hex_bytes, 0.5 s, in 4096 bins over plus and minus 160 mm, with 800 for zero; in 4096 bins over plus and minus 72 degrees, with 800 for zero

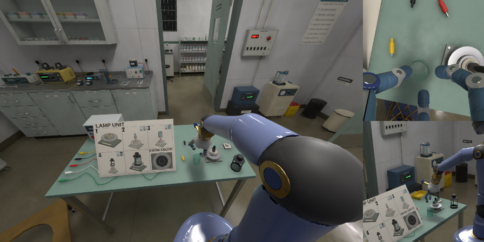R 98 522 451, -5 95 30, 98 10 -16, 38, tips 0 -27 147, 24 14 146, -23 14 147. Camera 1467, 0 59 81, 100 0 0

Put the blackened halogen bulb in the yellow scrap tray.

9DBA977A87D86E2623C2C80080F7FD8068018097FD7F6808
